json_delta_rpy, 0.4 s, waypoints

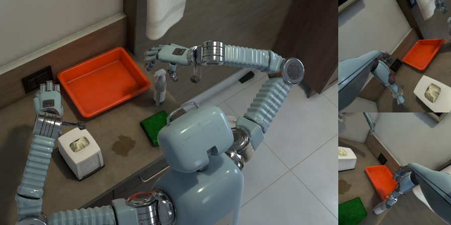R 478 -162 1086, 0 0 -100, 91 42 0, 86, tips 16 36 127, 25 138 127, 6 138 127, -11 139 122, -27 142 106. L 530 226 1087, 0 1 -100, -91 42 0, 108, tips 16 -10 119, 25 -170 118, 7 -170 118, -11 -171 113, -28 -166 93. Camera -252 499 2315, 39 -39 -83, -60 -79 9

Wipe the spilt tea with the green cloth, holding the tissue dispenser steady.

{"right": {"position": {"x": -19.9, "y": 7.5, "z": -46.5}, "rotation": {"roll": 0.1, "pitch": -0.2, "yaw": 16.5}, "grip": 0.76, "thumb": {"thumb_x": 0.5, "thumb_y": 3.0, "thumb_z": 0.5}, "index": {"index_x": 0.0, "index_y": -1.6, "index_z": 0.0}, "middle": {"middle_x": 0.0, "middle_y": -1.5, "middle_z": 0.0}, "ring": {"ring_x": 0.0, "ring_y": -0.2, "ring_z": 0.0}, "little": {"little_x": -0.1, "little_y": -0.2, "little_z": -0.6}}, "left": {"position": {"x": -15.2, "y": -8.3, "z": -24.4}, "rotation": {"roll": -0.4, "pitch": 0.5, "yaw": -16.3}, "thumb": {"thumb_x": 0.1, "thumb_y": 0.0, "thumb_z": 0.2}, "index": {"index_x": 0.0, "index_y": 0.1, "index_z": 0.6}, "middle": {"middle_x": 0.0, "middle_y": -0.1, "middle_z": -0.4}, "ring": {"ring_x": 0.0, "ring_y": 0.5, "ring_z": 0.0}, "little": {"little_x": 0.1, "little_y": 0.2, "little_z": -0.2}}}
